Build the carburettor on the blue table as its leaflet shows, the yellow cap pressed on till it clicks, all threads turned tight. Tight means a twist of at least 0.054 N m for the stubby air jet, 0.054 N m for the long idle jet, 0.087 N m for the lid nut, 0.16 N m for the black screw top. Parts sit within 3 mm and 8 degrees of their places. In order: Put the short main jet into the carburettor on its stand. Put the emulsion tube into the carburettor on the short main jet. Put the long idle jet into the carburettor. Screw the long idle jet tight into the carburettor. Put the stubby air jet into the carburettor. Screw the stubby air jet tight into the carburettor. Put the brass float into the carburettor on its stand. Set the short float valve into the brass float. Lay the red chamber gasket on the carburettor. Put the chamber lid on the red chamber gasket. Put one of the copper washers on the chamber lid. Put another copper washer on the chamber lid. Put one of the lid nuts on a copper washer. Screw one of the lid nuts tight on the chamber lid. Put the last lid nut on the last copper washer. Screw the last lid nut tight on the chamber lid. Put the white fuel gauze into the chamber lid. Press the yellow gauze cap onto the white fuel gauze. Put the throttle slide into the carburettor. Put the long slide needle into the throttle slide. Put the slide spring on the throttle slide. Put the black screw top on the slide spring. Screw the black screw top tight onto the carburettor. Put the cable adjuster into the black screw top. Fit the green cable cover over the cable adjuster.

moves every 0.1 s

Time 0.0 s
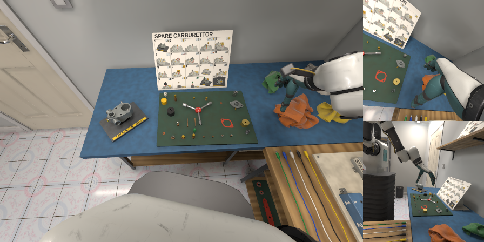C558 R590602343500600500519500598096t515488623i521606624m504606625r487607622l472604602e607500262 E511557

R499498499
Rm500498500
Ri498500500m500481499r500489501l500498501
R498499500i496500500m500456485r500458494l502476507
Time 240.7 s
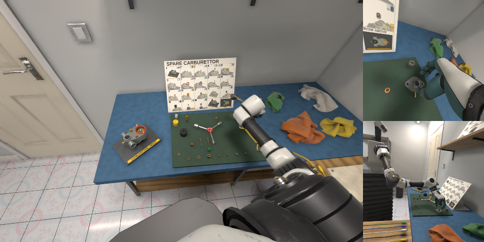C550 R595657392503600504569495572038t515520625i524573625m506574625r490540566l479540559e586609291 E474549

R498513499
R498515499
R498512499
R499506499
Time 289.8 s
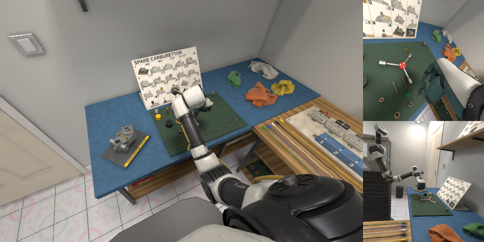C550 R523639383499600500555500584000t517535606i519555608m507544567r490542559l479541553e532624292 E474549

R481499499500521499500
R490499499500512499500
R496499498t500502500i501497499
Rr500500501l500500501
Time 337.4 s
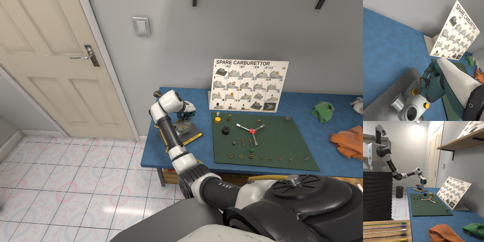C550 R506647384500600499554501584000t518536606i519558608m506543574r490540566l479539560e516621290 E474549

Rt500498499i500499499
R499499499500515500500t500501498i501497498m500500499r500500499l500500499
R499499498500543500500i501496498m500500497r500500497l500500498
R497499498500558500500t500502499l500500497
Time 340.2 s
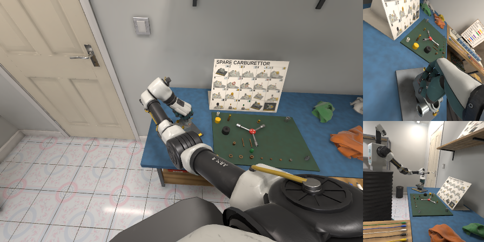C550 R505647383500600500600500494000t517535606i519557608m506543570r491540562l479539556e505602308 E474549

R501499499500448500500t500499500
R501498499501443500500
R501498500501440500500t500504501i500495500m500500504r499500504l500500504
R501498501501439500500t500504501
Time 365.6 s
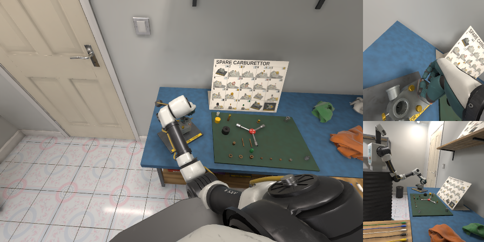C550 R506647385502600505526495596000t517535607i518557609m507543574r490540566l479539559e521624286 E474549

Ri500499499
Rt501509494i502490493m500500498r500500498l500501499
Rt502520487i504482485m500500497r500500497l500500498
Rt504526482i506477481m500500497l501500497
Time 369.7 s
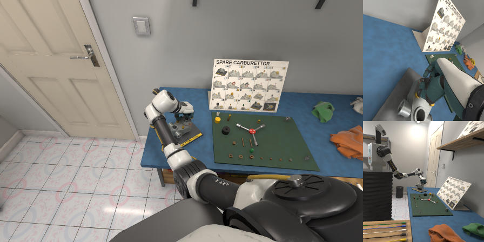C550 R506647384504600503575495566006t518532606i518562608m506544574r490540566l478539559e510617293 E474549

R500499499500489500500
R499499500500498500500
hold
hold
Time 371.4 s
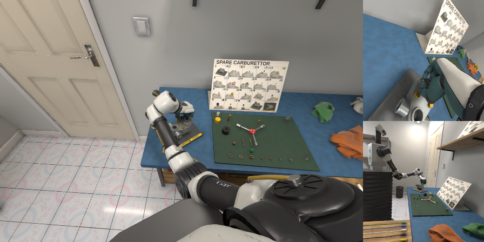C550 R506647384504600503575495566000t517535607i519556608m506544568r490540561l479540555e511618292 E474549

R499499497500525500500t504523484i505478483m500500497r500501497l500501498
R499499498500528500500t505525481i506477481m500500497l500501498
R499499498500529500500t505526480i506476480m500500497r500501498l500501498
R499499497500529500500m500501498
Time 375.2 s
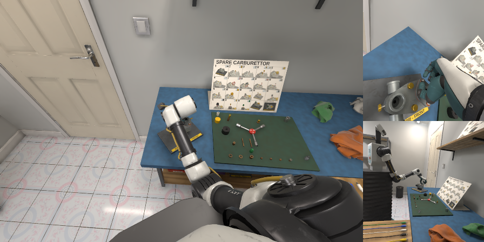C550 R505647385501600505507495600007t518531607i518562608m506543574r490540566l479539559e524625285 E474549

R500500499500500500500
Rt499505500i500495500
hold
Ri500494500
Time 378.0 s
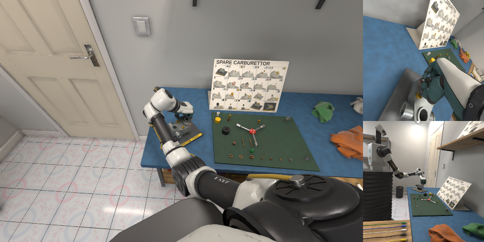C550 R506647384504600502585495552003t513533607i519558609m507544566r491542559l478541553e509615295 E474549

Rt500498500i499505500m500500501r500500501l500500501
Rt502500499m500499504r500499504l500498503
Rt503501500m500499505r499499504l500499504
Rt503501500i500500499m500500505r499499505l500500503
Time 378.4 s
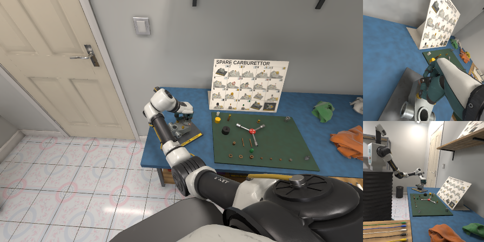C550 R506648384504600502585495552007t514531606i518563609m507543570r490541562l478540556e509615295 E474549

Rt503501500m500500504r500499503l500500502
Rr500500502l500500502
Rt501500500r500500502
hold
Rl501499501
hold
R499497498
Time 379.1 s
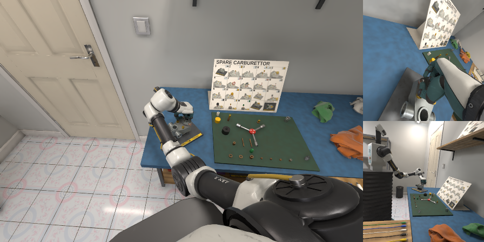C550 R506648384504600502585495552006t517532607i518562608m507543574r490540566l479539559e509615295 E474549

R499492498
R500486499
R500484499
R501485499500498500500
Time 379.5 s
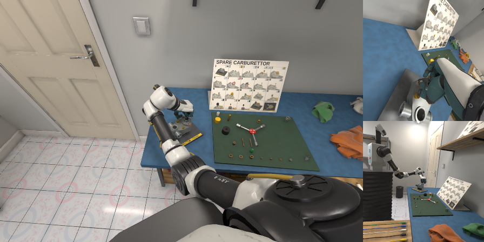C550 R506644384504600503585495552006t517532607i518562608m507543574r490540566l479539559e509614296 E474549

R504484498500491500500
R508482498499483501500
R512487497499475502500
R513493497498471502500
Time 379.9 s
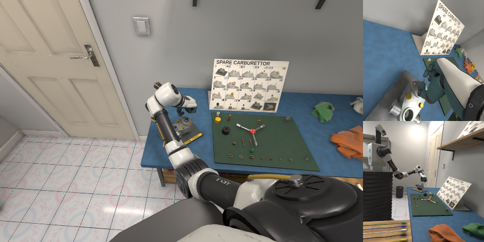C550 R509638384502600502572497570006t517532607i518562608m507543574r490540566l479539559e513618293 E474549

R512498497498475501500
R508498498499481501500
R504498498500490501500
hold
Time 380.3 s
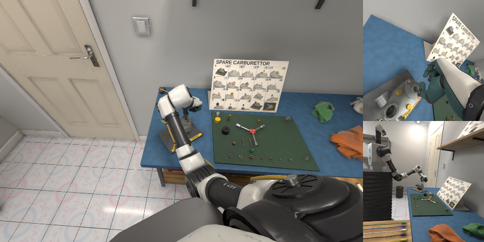C550 R512638383500600500550500587006t517532607i518562608m507543574r490540566l479539559e520622291 E474549

R499498499500500500500
hold
hold
B499499497
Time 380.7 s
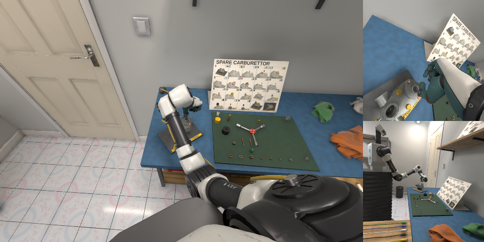C550 R512638383500600500550500587006t517532607i518562608m507543574r490540566l479539559e520621291 E474549

B497495487
B494488472
B490482458
B486478446
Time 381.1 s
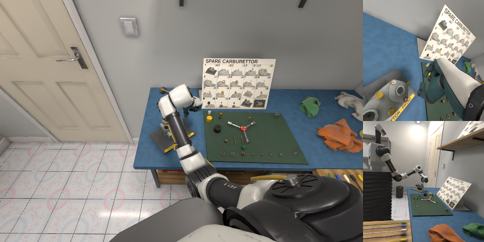C550 R513638383500600500550500587006t517532607i518562608m507543574r490540566l479539559e522622291 E474549

B484474436
B483472429
B482471427
B481471427
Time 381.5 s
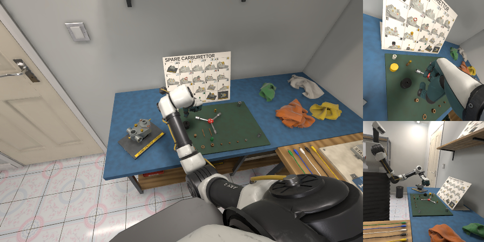C550 R512638383500600500550500587006t517532607i518562608m507543574r490540566l479539559e520622291 E474549

B482472429
B484474434
B486478444
B489482457
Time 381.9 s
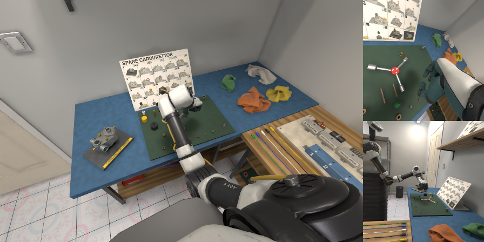C550 R512638383500600500550500587006t517532607i518562608m507543574r490540566l479539559e519621291 E474549

B493488471
B497494485
hold
hold
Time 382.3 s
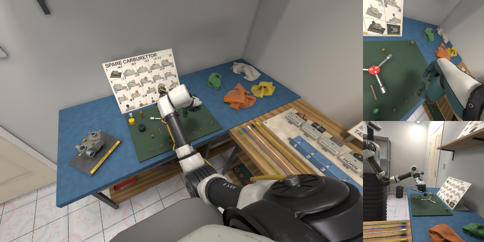C550 R511638383500600500550500587006t517532607i518562608m507543574r490540566l479539559e519621291 E474549

hold
hold
hold
hold
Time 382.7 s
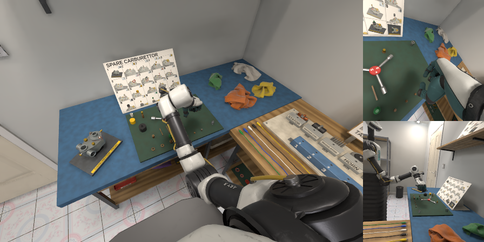C550 R512638383500600500550500587006t517532607i518562608m507543574r490540566l479539559e520621291 E474549

hold
hold
R503498498500490500500
R508498498500480500500
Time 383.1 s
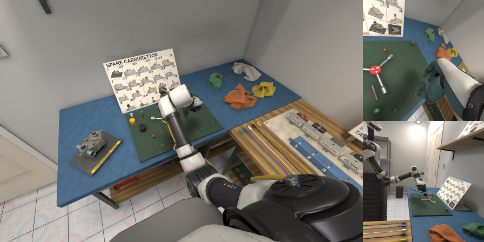C550 R512638383500600500546500589006t517532607i518562608m507543574r490540566l479539559e521622291 E474549

R514498497500472500500
R515498496500468500500
R515498496501465500500
R514498496501465500500
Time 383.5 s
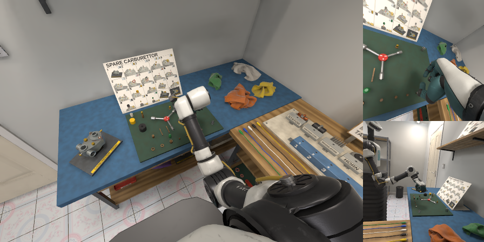C550 R518638382500600500504500600006t517532607i518562608m507543574r490540566l479539559e537625290 E474549

R515498497500464500500
R515499497500465501500
R515502496500465501500
R515506496500465501500
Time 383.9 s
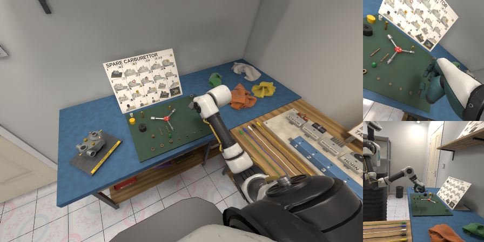C550 R524638381501600500456500590006t517532607i518562608m507543574r490540566l479539559e562621291 E474549

R515515497500465500500
R514526497500467500500
R510536498500475501500
R507541499499484501500
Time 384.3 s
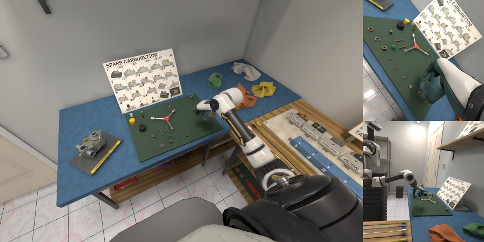C550 R529648381500600501421500562006t517532607i518562608m507543574r490540566l479539559e575615293 E474549

R503533499500492500500
R500520499500497500500
R499513499
R500511499
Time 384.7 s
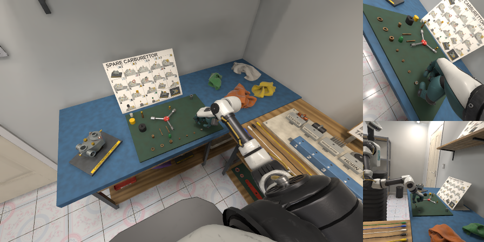C550 R530659380500600500417500555006t517532607i518562608m507543574r490540566l479539559e572617292 E474549

R500507499
hold
hold
hold
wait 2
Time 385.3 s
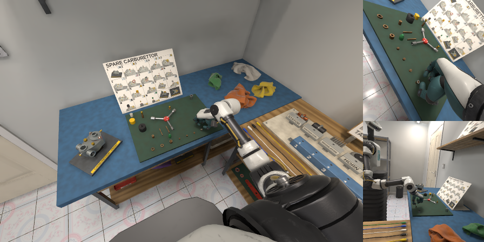C550 R531662380500600500417500556006t517532607i518562608m507543574r490540566l479539559e572617292 E474549

hold
R499504499
R498510500500501500500
R498511500
R499508500
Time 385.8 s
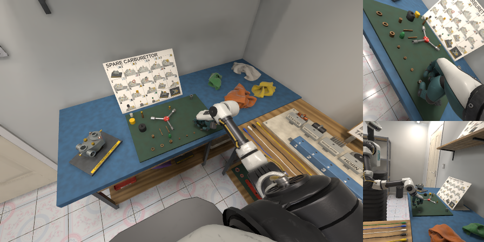C550 R530665381500600500417500556006t517532607i518562608m507543574r490540566l479539559e570618292 E474549

R500506499
R500506499
R499503499
R499500499
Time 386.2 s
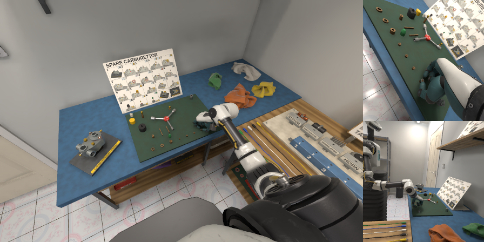C550 R530668381500600500417500556006t517532607i518562608m507543574r490540566l479539559e569619291 E474549

hold
Rt500505500i500495500
hold
hold
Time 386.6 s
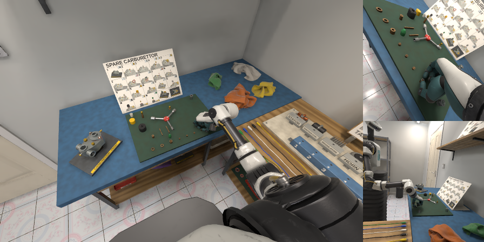C550 R530668381500600500417500556001t517535607i518558608m507543574r490540566l479539559e569619291 E474549

Rt501498500i501495500
Ri500495500
Ri500495500
Rt500500499i500500499
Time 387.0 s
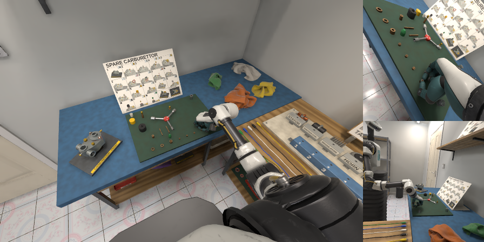C550 R530668381500600500417500556001t518533607i519554608m507543574r490540566l479539559e569619291 E474549

Rt500504498i501498498m500500498r500500498l500500498
Rm500500497r500500497
Rm500500497l501500497
Rm500500497r500500497
Rm500500497r500500497l501500498
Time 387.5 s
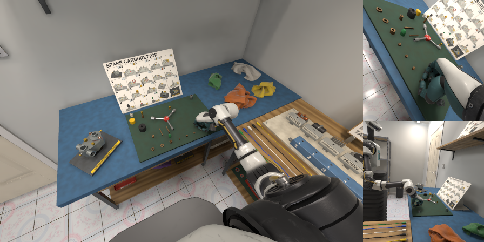C550 R530668381500600500417500556000t518534606i519555608m507543570r490540563l479539557e569619291 E474549

Rm500500497l500501498
hold
R499496499m500501498r500501498l500501499
R499491499
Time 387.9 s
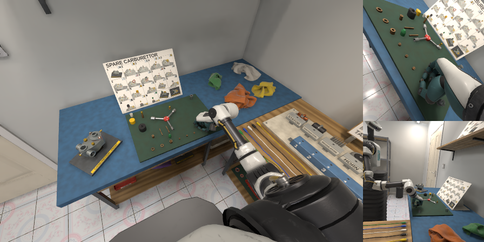C550 R530668380500600500417500556000t518534606i519555608m507544567r490540561l479540555e569619291 E474549

R499487500
R500485499
R499478499500502500500t500502499r500501499l500500499
R498465499500505500500
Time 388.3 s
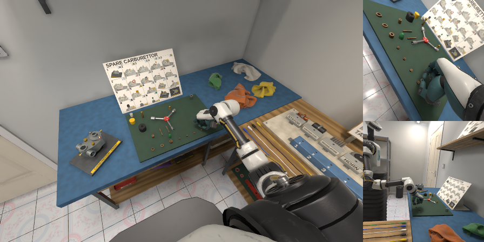C550 R530662380500600500418500557000t518534606i519555608m507544566r490541560l479540554e571617292 E474549

R495455500500512500500
R491451500500522500500
R488457501500530500500
R487468501500534500500
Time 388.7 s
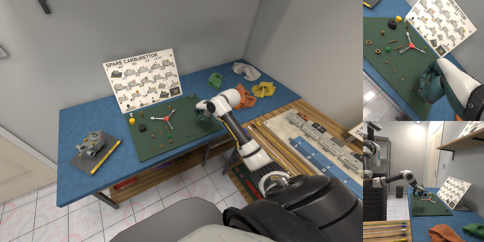C550 R527644381500600500437500577000t518534606i519555608m507544566r490542559l478540553e571618292 E474549

R486481501500536500500
R486489502500536500500
R486494502500536499500
R486498502499536499500
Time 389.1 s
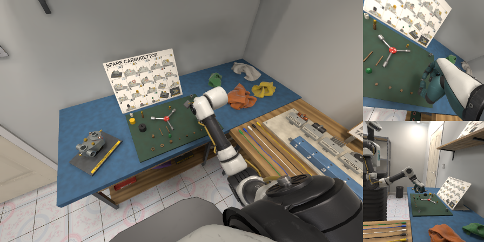C550 R523639382499600501482499598000t518534606i519555608m507544566r490542559l478540553e551624290 E474549

R486500501499536499500
R486500501500536499500
R486499501500535499500
R486499501500535499500
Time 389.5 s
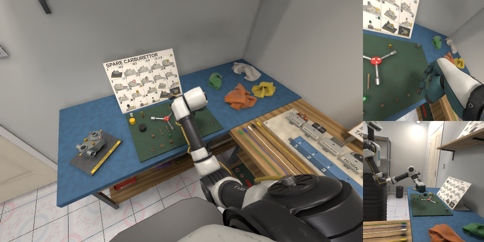C550 R518639383499600500532500595000t518534606i519555608m507544566r490542559l478540553e530624290 E474549

R487499501500533499500
R489499500500527499500
R492499500500517500500
hold
